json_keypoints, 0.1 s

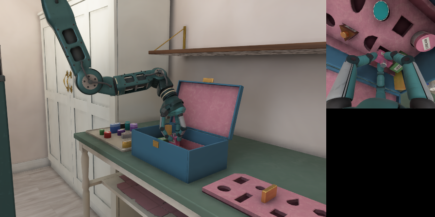R 482 -162 76, 12 -6 -99, -8 99 -6, 20, tips 0 -18 152, 16 9 152, -16 9 152. Base. Camera -109 -907 349, 57 80 -17, 82 -58 2
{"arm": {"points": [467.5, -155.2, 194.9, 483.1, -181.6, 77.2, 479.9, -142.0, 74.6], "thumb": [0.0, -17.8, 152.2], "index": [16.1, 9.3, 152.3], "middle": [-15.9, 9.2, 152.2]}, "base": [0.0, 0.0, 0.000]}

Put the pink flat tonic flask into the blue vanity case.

{"arm": {"points": [466.9, -154.2, 192.9, 482.5, -173.7, 74.8, 480.5, -148.7, 73.1], "thumb": [0.0, -9.8, 148.9], "index": [5.0, 2.8, 146.1], "middle": [-4.8, 3.1, 147.1]}, "base": [0.0, 0.0, 0.001]}
